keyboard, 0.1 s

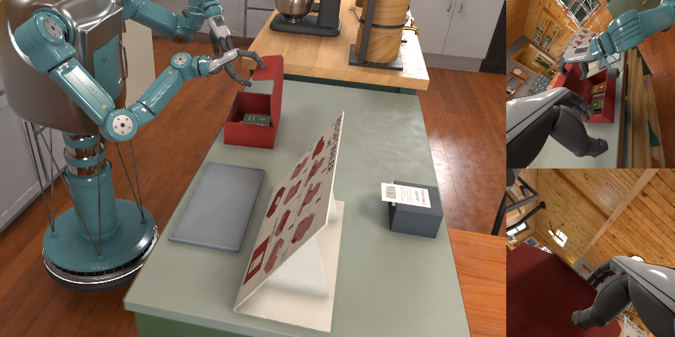R 25 541 1333, 86 50 -13, 50 -86 -7, 59, tips 15 9 124, 21 83 126, 4 83 125. L -86 565 1532, 9 100 0, -53 5 85, 49, tips 15 -14 125, 21 -79 125, 4 -79 125. Base. Camera 739, 2 56 83, 100 -4 0

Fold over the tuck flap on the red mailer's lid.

R> r14 s5 k2 q2 l1 index 0 -2 0 middle 0 -4 0 L> d9 r1 e3 l4
